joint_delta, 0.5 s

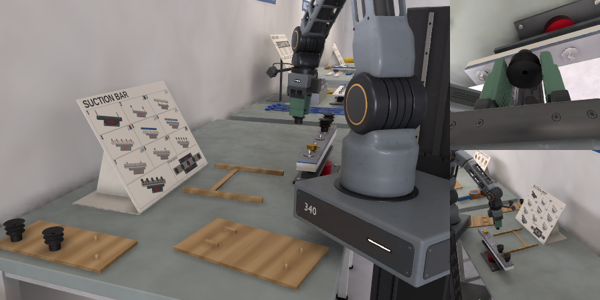R joints 107 11 120 5 47 -53, -43 -369 205, 5 -6 -100, -84 -54 -1, 37. Torso joints 541. Base. Camera 711 551 416, -47 -84 -27, -87 49 0

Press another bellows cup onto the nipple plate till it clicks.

R609583432500492386490 B500500500
